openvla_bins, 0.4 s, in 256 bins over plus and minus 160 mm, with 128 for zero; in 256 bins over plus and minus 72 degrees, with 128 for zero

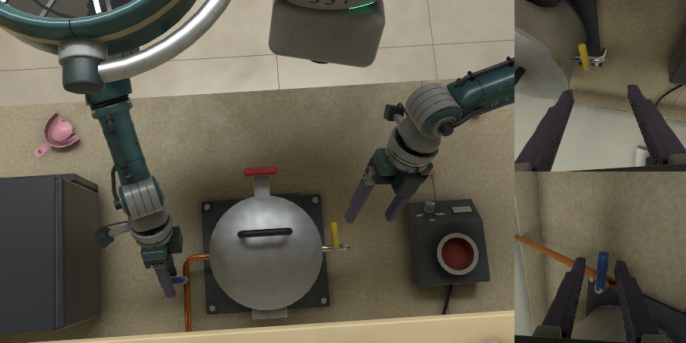R -159 200 989, 8 71 70, -6 -70 71, 34. L 187 70 887, -21 66 72, 96 -1 29, 62. Camera 1083, 0 -17 -99

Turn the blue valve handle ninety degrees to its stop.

127 128 128 128 128 128 27 128 128 128 128 128 128 198
